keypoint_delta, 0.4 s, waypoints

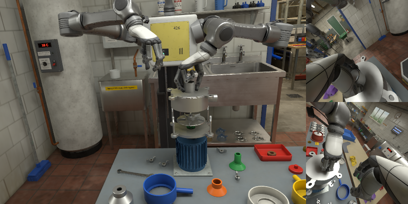R -13 140 805, 0 100 0, 64 0 -77, 33, tips 15 26 134, 26 75 135, 7 75 135, -11 44 71. L 130 244 855, 0 100 0, 100 0 -8, 34, tips 15 -29 134, 26 -79 135, 6 -79 135, -11 -46 60. Base. Camera 602, -2 32 95, 100 7 0

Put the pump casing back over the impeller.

R499500501497499504503499497t500500500i500500500m500500501r500500500 L502546500488500500517501498t504449472i497530490m500526489r500501501 B500500500
